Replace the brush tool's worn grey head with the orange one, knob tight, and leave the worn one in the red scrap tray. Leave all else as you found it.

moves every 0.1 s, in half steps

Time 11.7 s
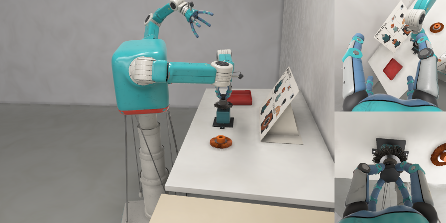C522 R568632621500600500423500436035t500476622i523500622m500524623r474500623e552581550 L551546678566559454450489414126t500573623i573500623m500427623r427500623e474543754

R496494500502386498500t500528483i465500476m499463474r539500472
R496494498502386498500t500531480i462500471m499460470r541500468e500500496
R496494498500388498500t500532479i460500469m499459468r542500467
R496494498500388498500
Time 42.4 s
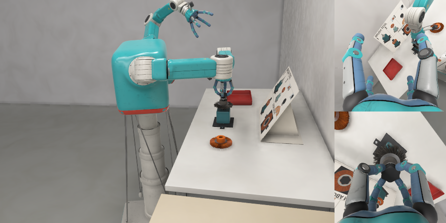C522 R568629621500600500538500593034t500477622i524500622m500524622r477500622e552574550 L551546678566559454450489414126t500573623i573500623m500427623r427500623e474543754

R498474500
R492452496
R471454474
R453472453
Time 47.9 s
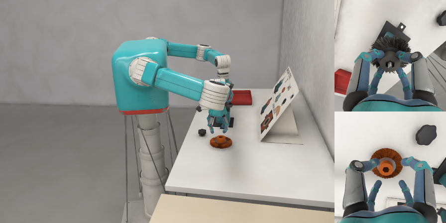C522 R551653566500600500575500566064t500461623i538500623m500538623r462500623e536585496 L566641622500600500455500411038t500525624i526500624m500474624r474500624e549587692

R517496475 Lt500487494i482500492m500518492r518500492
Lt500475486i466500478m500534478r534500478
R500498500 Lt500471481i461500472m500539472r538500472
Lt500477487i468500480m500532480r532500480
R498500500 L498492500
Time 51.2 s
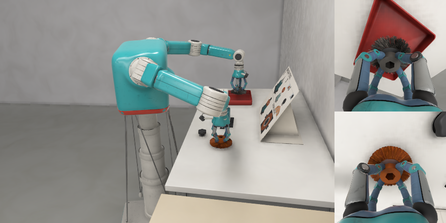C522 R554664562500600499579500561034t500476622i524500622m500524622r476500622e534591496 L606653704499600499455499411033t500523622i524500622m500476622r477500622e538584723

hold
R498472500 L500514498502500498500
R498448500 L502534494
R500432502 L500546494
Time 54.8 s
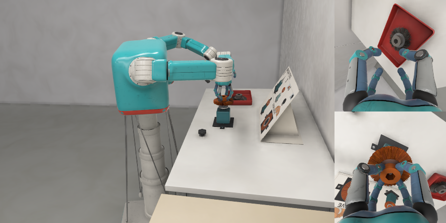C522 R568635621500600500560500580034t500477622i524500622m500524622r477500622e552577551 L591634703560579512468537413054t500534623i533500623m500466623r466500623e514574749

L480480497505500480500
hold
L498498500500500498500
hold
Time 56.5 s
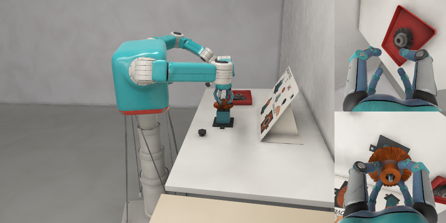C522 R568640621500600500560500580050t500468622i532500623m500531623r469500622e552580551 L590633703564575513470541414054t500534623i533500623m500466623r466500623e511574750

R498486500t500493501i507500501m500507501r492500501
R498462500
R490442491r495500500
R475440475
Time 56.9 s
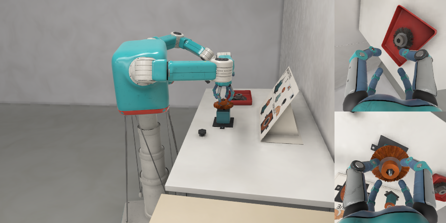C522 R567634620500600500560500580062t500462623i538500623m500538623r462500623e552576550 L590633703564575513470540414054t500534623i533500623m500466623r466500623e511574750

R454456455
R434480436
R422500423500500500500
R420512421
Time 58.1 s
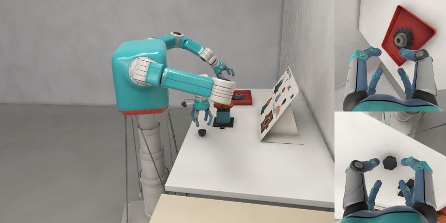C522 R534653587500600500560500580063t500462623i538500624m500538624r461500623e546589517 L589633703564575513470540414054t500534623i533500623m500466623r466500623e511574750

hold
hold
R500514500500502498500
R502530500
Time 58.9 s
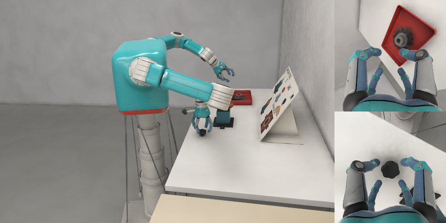C522 R534664587500600500561500580058t500464623i536500623m500536623r464500623e545595517 L589633703564575513470541414054t500534623i533500623m500466623r466500623e511574750

R498512500t500509500i490500500m500490500r509500500
R500506500t500511501i489500501m500489501r510500501
Rt500512500i488500500m500488500r511500500
R498498500t500508500i494500500m500494500r511500500
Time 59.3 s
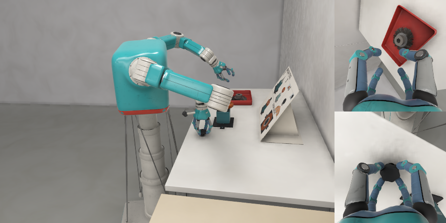C522 R534666587500600500560500580039t500474624i526500624m500526624r473500623e544596518 L589633703565575513470541414054t500534623i533500623m500466623r466500623e511574750

Rt500507497i490500496m500490496r508500497
Rt500520490i471500484m500471484r527500486
R498494500t500526485i463500476m500463476r535500477
R498474500i465500477r534500478
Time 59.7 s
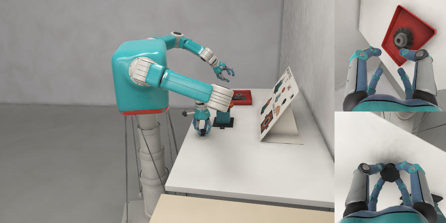C522 R534666587500600500560500580035t500476623i524500623m500524623r475500623e544596518 L590633703564575513470541414054t500534623i533500623m500466623r466500623e511574750

R500448500i465500478m500465478r533500479e504478496
R502432502r533500480
R504424504
R511416513500498500500
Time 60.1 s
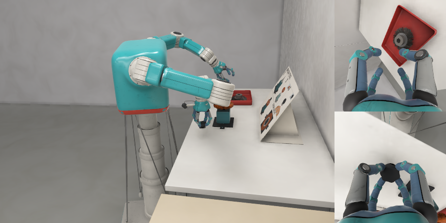C522 R534655587500600500560500580035t500476623i524500623m500524623r476500623e546589517 L589633703565575513470541414054t500534623i533500623m500466623r466500623e511573750

R523410523500496500500
R532408534500494500500
R540410542500492500500
R551422553500490500500
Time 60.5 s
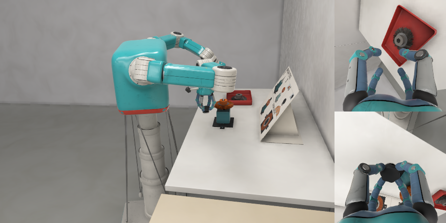C522 R541634594501600500557499582035t500476623i524500623m500524623r476500623e550577523 L589633703565575513470541414054t500534623i533500623m500466623r466500623e511573750

R559438561500490500500
R566458570500488500500
R572476574500486500500
R574488574500486500500t500526485i464500476m500463476r535500478
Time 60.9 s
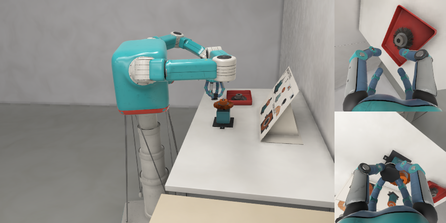C522 R553625607500600500551500586035t500476623i524500623m500524623r476500623e553571537 L589633703565575513470541414054t500534623i533500623m500466623r466500623e511573750

R570494572500488498500t500529482i461500472m500460471r538500473
R553508553500492498500t500531479i458500467m500457466r541500468
R532520532500494498500t500532478i457500465m500456464r542500466
R513516513t500530480i459500469m500458468r540500470
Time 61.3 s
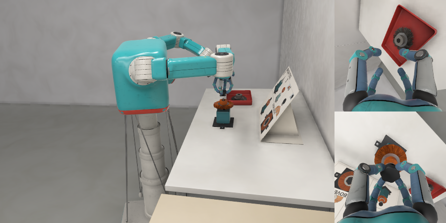C522 R567626621500600499543501590034t500476622i524500623m500524623r476500622e552572550 L590633703564575513470540414054t500534623i533500623m500466623r466500623e511573750

Rt500525486i465500478m500464477r534500479
R498498500t500524487i466500479m500465478r532501480
hold
hold
R498502498
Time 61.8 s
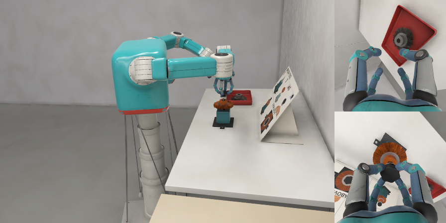C522 R568627621500600500543500590035t500476622i524500623m500524623r476500622e552572551 L590633703564575513470540414054t500534623i533500623m500466623r466500623e511573750

R498506498
R498510498
R498510500
R498510500
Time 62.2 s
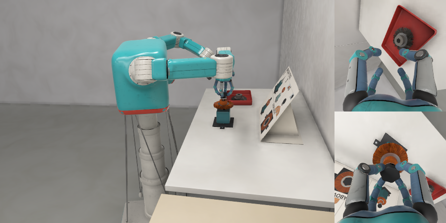C522 R568629621500600500543500590035t500476623i524500623m500524623r476500622e552573550 L590633703564575513470541414054t500534623i533500623m500466623r466500623e511573750

R498510500
Rt500527485i462501475m501462474r536501476
Rt500530481i459501470m501459469r539501471
Rt500527485i462501475m501462474r536501476
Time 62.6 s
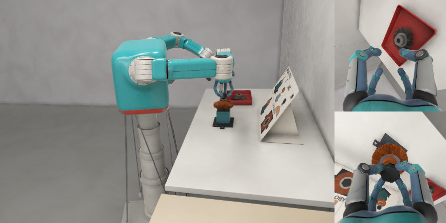C522 R568631621500600500543500590035t500476622i524500623m500524623r476500622e552574550 L589633703565575513470540414054t500534623i533500623m500466623r466500623e511573750

Rt500530481i459501470m501459469r539501471
R500500498500508500500t500532478i457501465m501456464r542501467
R500500498500546502500i457501465r542501467
R500500498500588502500i457501465r542501467
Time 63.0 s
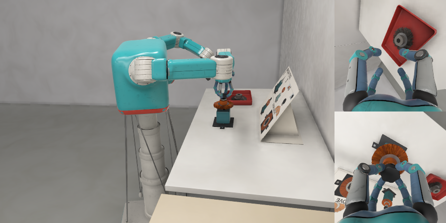C522 R568631621500600500562500579034t500476622i524500623m500524623r476500622e552574550 L589633703565575513470541414054t500534623i533500623m500466623r466500623e511573750

R500500498500608500500t500532479i457501465r542501467
R500500498498610500500
R500500498498612502500
R500498498500612502500
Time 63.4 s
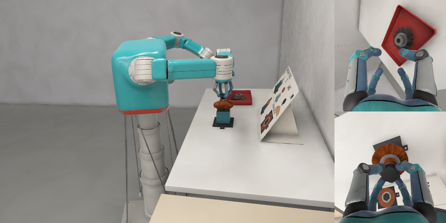C522 R568631621500600500600500510034t500476622i524500623m500524623r476500622e552575550 L589633703565575513470540414054t500534623i533500623m500466623r466500623e511573750

R500498498500612502500e500510500
R500500498500612502500
R500500498498614502500
R500498498498614502500
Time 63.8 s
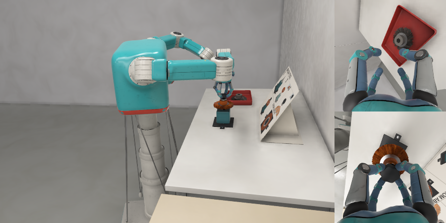C522 R568631621500600500581500442034t500476622i524500623m500524622r476500622e552576550 L589633703565575513470540414054t500534623i533500623m500466623r466500623e511574750

R500498498500612502500
R500500498500612502500i457501466m501457465r542501467
R500500498500612502500e498516498
R500498498500612502500
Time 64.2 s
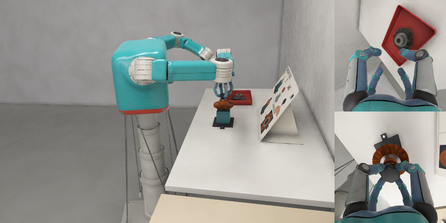C522 R568631621500600500503500400034t500476622i524500622m500524622r476500622e552577550 L589633703565575513470541414054t500534623i533500623m500466623r466500623e511573750

R500498498500612502500
R500500498498612502500
R500500498498612502500
R500498498500612502500
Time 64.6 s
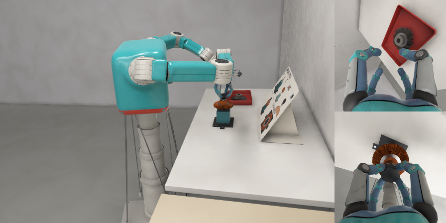C522 R568631621500600500429500429034t500476622i524500622m500524622r476500622e552579551 L589633703565575513470541414054t500534623i533500623m500466623r466500623e511573750

R500498498500612502500
R500500498500612502500
R500500498500612502500
R500498498500612502500
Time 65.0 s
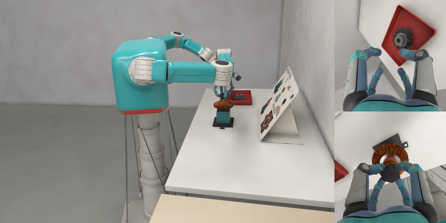C522 R568631621500600500400500494034t500476622i524500622m500524622r476500622e552580550 L589633703565575513470540414054t500534623i533500623m500466623r466500623e511573750

R500500498500610502500e498516500
R500500498498610502500
R500500498498612502500
R500500498500612500500
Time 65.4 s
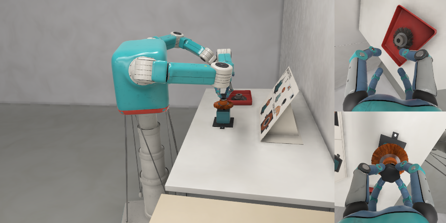C522 R568631621500600500434500575034t500476622i524500622m500524622r476500622e551583551 L589633703565575513470540414054t500534623i533500623m500466623r466500623e511573750

R500500498500612500500
R500500498500604502500
R500498498500566502500i457501466m501456465r542501467
Ri457501466m501456465r542501467
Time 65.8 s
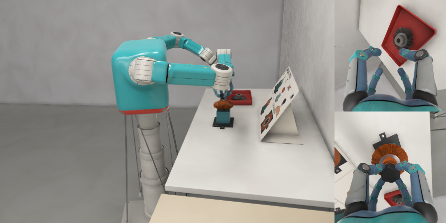C522 R568631621500600500488500599034t500476622i524500622m500524622r476500622e551585551 L589633703565575513470540414054t500534623i533500623m500466623r466500623e511573750

R500500498500504500500i457501466m501456465r542501467
Ri457501466m501456466r542501467
Rt500525486i464501478m501464477r535501478
R500500498500496500500t500509497i486501495m500486495r514501495
R500500498500492500500t500499500i501500500m500501500r499500500
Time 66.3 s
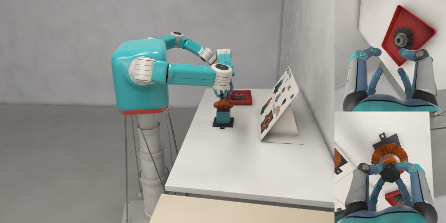C522 R568631621500600500488500599035t500476622i524500623m500525623r476500622e551585551 L589633703565575513470541414054t500534623i533500623m500466623r466500623e511573750

R500500498500490500500t500498500i502500500m500502500r498500500
R500500498500486500500t500497500i502500500m500502500r497500500
R500498500500472500500t500496500i503500500m500503500r497500500
R498496502500452498500t500495500i505500500m500505500r496500500
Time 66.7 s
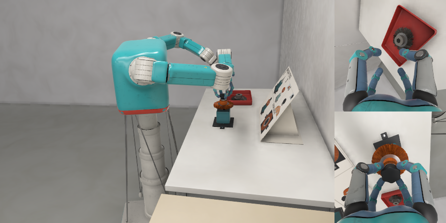C522 R568631621500600500476500597042t500472623i527500623m500528623r472500623e551584551 L590633703564575513470540414054t500534623i533500623m500466623r466500623e511573750

R498494502502424498500r496500500
R498496502502400498500m500503500e500498498
R498496502500390498500m500501500
R496498502500388498500
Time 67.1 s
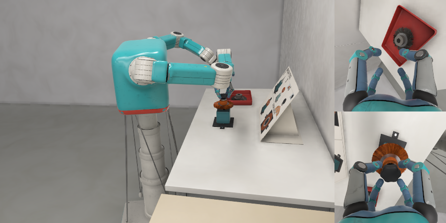C522 R568631621500600500428500569050t500469623i531500623m500532623r469500623e551583551 L590633703565575513470541414054t500534623i533500623m500466623r466500623e511573750

R498496500502388500500
R498498500502388500500
R498496500500388498500
R498496500500388498500
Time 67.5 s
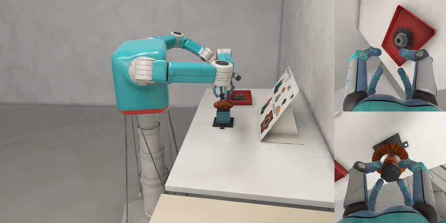C522 R568631621500600500401500483050t500469623i532500623m500532623r469500623e552580551 L590633703564575513470541414054t500534623i533500623m500466623r466500623e511573750

R498498500502388498500
R498498500502388498500
R498496500502388498500
R498496500502388498500
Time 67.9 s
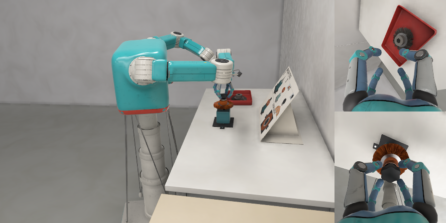C522 R568631621500600500446500416050t500469623i532500623m500532623r469500623e552578551 L590633703564575513470541414054t500534623i533500623m500466623r466500623e511573750

R498498500500388498500
R498498500500388498500
R498498500502388498500e500502498
R500496500502388498500
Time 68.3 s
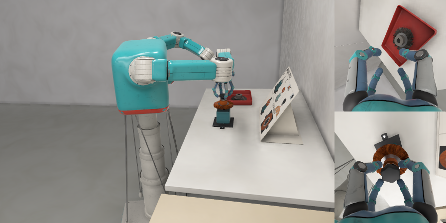C522 R568631621500600500525500403050t500469623i532500623m500532623r469500623e552577550 L590633703565575513470540414054t500534623i533500623m500466623r466500623e511573750

R498498500500388498500
R498498500500388498500
R498498500500388500500
R500496500502388500500
